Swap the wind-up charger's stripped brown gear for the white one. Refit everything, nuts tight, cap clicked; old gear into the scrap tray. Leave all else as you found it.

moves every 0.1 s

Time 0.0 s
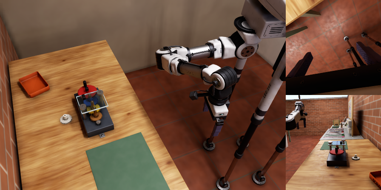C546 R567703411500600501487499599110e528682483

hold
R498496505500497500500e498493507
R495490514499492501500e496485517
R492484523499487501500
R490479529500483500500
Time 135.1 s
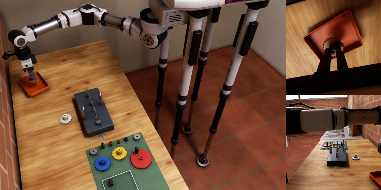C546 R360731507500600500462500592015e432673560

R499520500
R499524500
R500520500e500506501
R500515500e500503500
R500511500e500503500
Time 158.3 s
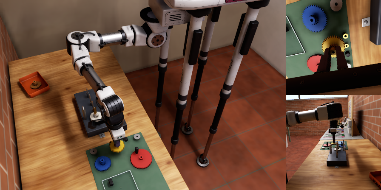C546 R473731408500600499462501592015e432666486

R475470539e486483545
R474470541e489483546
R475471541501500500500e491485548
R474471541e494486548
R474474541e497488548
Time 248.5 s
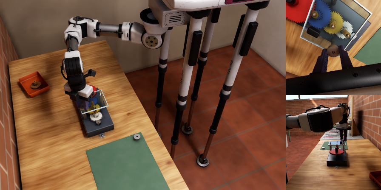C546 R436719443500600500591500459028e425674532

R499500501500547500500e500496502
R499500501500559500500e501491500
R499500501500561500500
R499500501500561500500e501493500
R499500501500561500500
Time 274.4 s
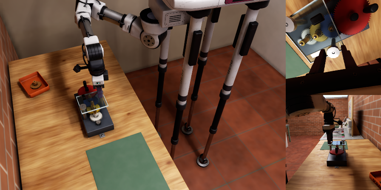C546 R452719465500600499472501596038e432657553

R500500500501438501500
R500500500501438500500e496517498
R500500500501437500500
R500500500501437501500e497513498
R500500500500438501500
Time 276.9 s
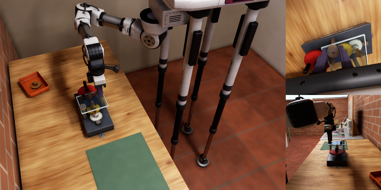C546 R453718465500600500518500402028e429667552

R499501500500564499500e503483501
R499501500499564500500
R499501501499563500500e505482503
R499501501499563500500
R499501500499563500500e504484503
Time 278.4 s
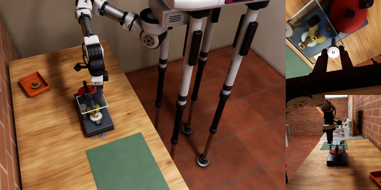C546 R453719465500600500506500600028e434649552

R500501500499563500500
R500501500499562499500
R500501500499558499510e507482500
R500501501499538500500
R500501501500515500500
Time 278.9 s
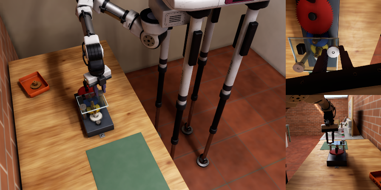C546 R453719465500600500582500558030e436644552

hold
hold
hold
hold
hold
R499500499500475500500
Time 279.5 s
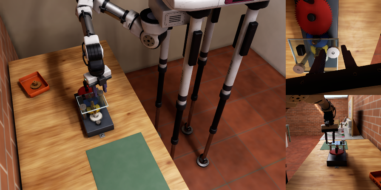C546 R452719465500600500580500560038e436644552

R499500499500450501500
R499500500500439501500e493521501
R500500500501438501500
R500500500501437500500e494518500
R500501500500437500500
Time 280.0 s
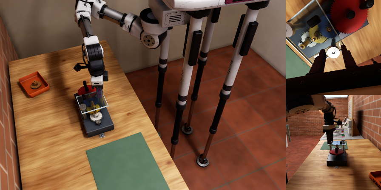C546 R452719465500600500483500598038e432654553

R500500500500438500500
R500500500501438501500e496515497
R500500500501438501500
R500500500501438501500
R500500500500437500500e497516500
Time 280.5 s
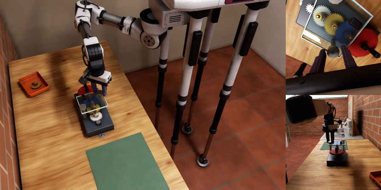C546 R452719465500600500404500527038e430664552

R499500500500437500500
R499500500501438501500
R500500500501438501500e498511496
R500500500500438501500
R500500500500438501500
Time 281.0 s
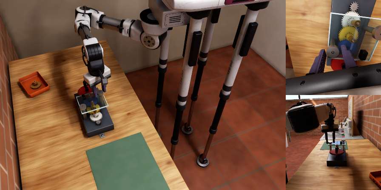C546 R452719465500600499434499425038e429671552

R500500500501437501500e498511497
R500501500501437501500e499504499
R500500500501437500500e501490500
R500500500501438500500
R500500500500438500500e500506498
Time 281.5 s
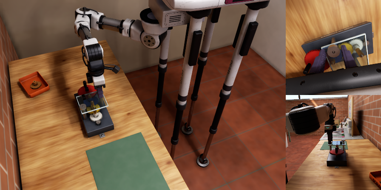C546 R452719465500600500539500408038e429672551

R500500500500438500500e499510500
R500500500500437501500e501492503
R501500500500441501500e501491503
R500500500500462500500
hold
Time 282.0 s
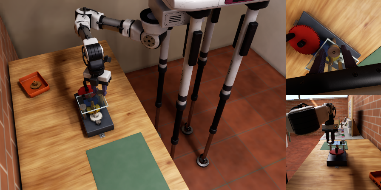C546 R452719465500600500596500473038e429673551

R500501500500498500500
hold
R500500500500500500462
hold
R500500500
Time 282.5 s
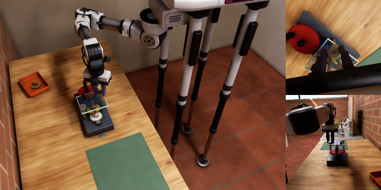C546 R453719465500600500597499474027e429673551

hold
hold
hold
R499500500500505501500
R499500500500525500500e501492500
R499500500500547500500
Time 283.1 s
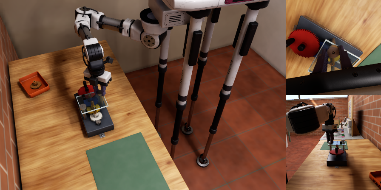C546 R453719465500600500588500452027e429672551

R499500500500558500500e502485501
R499500500500561500500
R499500500500561500500e502485502
R499500500499561500500
R499500500499561499500e504483503
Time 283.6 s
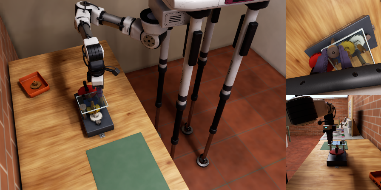C546 R453719465500600500499500400027e430665552

R499500500499561499500
R499500500499561500500
R499500500499561500500e504484503
R499501500499561500500
R499501500499561500500e506480501
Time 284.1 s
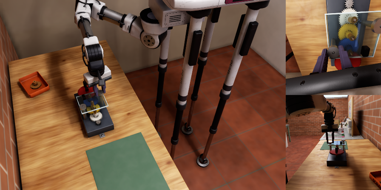C546 R453719465500600500411500455027e432656552

R499501500499561500500
R499501500499561500500e507480500
R499501500499560500500e504489501
R499501500499560500500e501499501
R499501500499561500500
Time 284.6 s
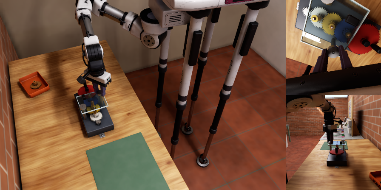C546 R453719465500600500419500559027e434650553

R499501500499561500500e500502501
R499501500499561500500
R499501500499560500500e501498500
R499501500499557500500e499505501
R499501500499553500500
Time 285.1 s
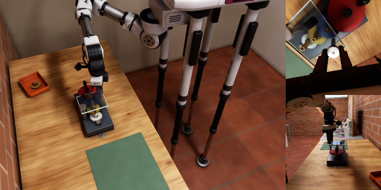C546 R453719465500600500511500599027e434649552

R499501500499549500500
R499501500499544500500
R499501500499536500500e499504502
R499501500499527500500e497511502
R499501500499515500500
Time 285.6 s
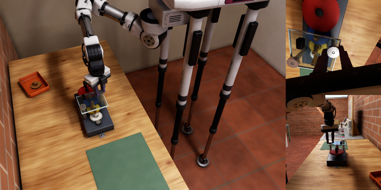C546 R453719465500600500569500573027e434649552

R499501500499506500500
hold
hold
R499501500500510501500
R499501500500518501500
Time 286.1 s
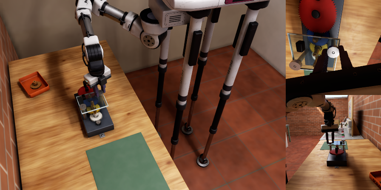C546 R453719465500600500576500565027e434649552

R499501500499515500500
hold
hold
R499501500500501501514
hold
hold
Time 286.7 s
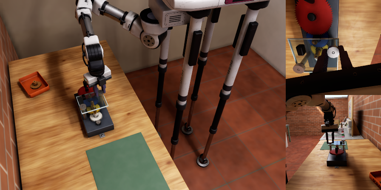C546 R452719465500600500582500558029e434648553

hold
R501499500
R501493500
R501485501500500500540
R504472502500499500540
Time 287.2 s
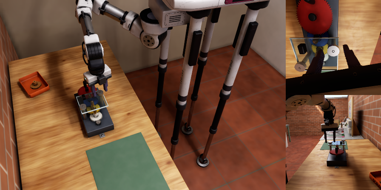C546 R453716465500600500582501557055e435647553

R511461505500497500540
R524462510501492500540
R535471515501487500500
R534481515500487500500e507492507
R527488512500490500500
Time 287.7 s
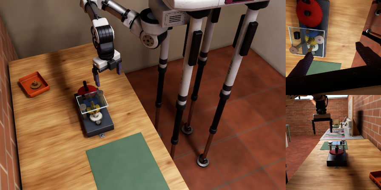C546 R465700470499600499572501569109e439641557

R515494507
R505499502501498499500
hold
hold
hold
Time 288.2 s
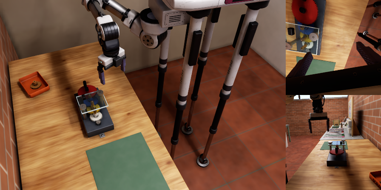C546 R469698472500600500569500572109e439640557

hold
R500500500
hold
hold
hold
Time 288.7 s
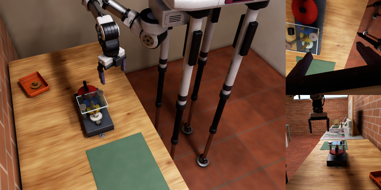C546 R469698472500600500569500572109e439640557

hold
hold
hold
hold
hold
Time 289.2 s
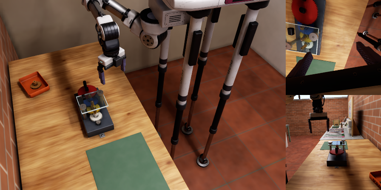C546 R469698472500600500569500572109e439640557

done
